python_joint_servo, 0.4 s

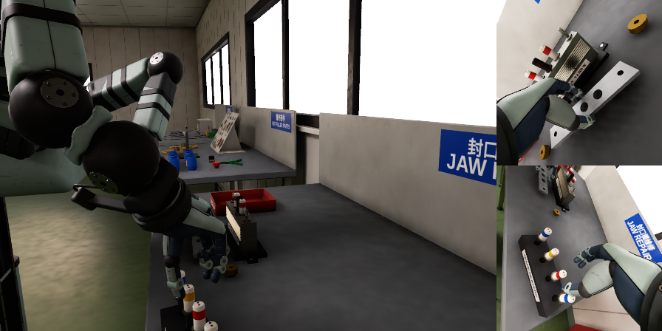R joints 156 34 -59 111 -49 -29 -81, 347 -454 1002, 1 0 -100, 76 64 1, 42, tips 13 12 105, 20 66 105, 5 66 105, -8 34 56. L joints 116 -15 50 123 64 29 43, 389 1 893, 1 1 -100, -100 2 -1, 31, tips 12 -16 105, 20 -60 105, 5 -60 105, -8 -36 47. Torso joints 770. Base. Camera 320 -897 1231, 22 96 -18, 97 -22 -3
right.servo_j([2.720, 0.596, -1.033, 1.932, -0.855, -0.504, -1.412])
right.gripper.move(0.042)
right.move_thumb(0.013, 0.012, 0.105)
right.move_index(0.020, 0.066, 0.105)
right.move_middle(0.005, 0.066, 0.105)
right.move_ring(-0.008, 0.034, 0.056)
left.servo_j([2.023, -0.258, 0.877, 2.143, 1.116, 0.510, 0.758])
left.gripper.move(0.031)
left.move_thumb(0.012, -0.016, 0.105)
left.move_index(0.020, -0.060, 0.105)
left.move_middle(0.005, -0.060, 0.105)
left.move_ring(-0.008, -0.036, 0.047)
torso.move(0.770)
base.move(0.000, 0.000, 0.000)

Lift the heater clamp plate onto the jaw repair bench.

right.servo_j([2.718, 0.597, -1.030, 1.930, -0.854, -0.504, -1.410])
right.move_middle(0.005, 0.067, 0.105)
right.move_ring(-0.008, 0.034, 0.055)
left.servo_j([1.886, -0.227, 0.884, 2.085, 1.196, 0.589, 0.722])
left.gripper.move(0.016)
left.move_thumb(0.013, -0.035, 0.101)
left.move_index(0.020, -0.051, 0.104)
left.move_middle(0.005, -0.052, 0.102)
